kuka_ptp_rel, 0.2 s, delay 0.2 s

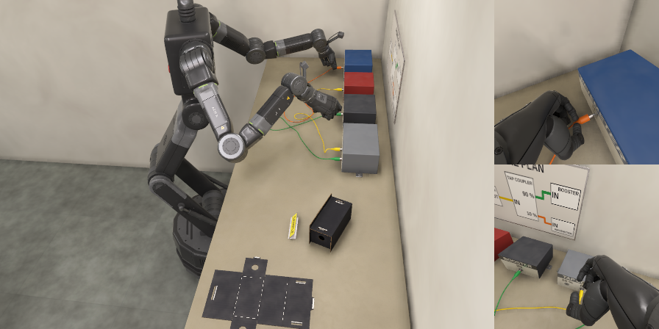R joints 20 46 -6 120 44 -82 55, 470 -289 173, 14 40 -91, 94 -34 0, 12, tips 17 28 106, 18 66 107, 6 44 74, -10 40 66, -22 39 60. L joints 47 12 -10 53 -6 -74 87, 665 325 22, 32 -28 -90, -25 -95 20, 0, tips 17 -37 106, 19 -56 108, 7 -43 75, -10 -40 66, -22 -39 60. Torso joints 373. Base. Camera 109 -1708 1112, 3 78 -63, 99 -9 -7

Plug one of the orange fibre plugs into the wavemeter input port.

R: PTP_REL {A1 0.03, A2 -0.01, A3 -0.03, A4 -0.05, A5 0.00, A6 0.01, A7 -0.02}
L: PTP_REL {A1 0.32, A2 -0.13, A3 -0.06, A4 -0.61, A5 -0.08, A6 0.26, A7 0.07}
L: SET_thumb({thumb_x 0.7, thumb_y -5.6, thumb_z -3.8})
L: SET_index({index_x 1.5, index_y 5.1, index_z -4.1})
L: SET_middle({middle_x 0.0, middle_y 0.0, middle_z -1.0})
L: SET_ring({ring_x 0.0, ring_y 0.0, ring_z -1.6})
L: SET_little({little_x 0.4, little_y 0.0, little_z -1.0})
